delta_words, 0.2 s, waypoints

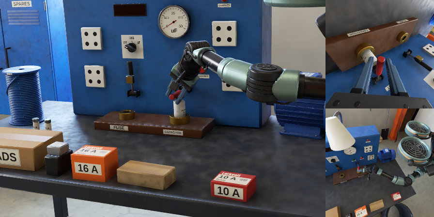R 15 410 1620, -30 70 65, -73 -60 32, 30. Camera 541, -1 27 96, 100 5 0

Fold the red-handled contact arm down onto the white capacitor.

R right 2 up 14 near 4 tipaway 0 open 6
